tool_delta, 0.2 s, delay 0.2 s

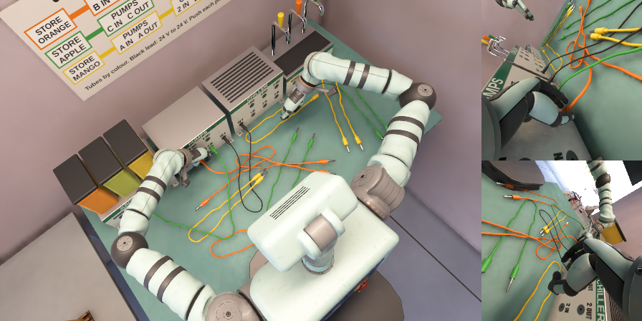R 70 956 568, -9 99 8, -77 -1 -63, 13, tips 15 22 91, 14 57 92, 5 37 62. L -249 1053 448, -7 99 11, -77 1 -64, 18, tips 14 -24 105, 18 -55 105, 4 -55 105. Base. Camera 1104, -10 92 39, 99 10 0

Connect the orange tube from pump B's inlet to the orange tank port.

R500500500500500500501t500500500i500501500m500500500 L507504478498501492502t498502500i500499500m500499500 B500500500
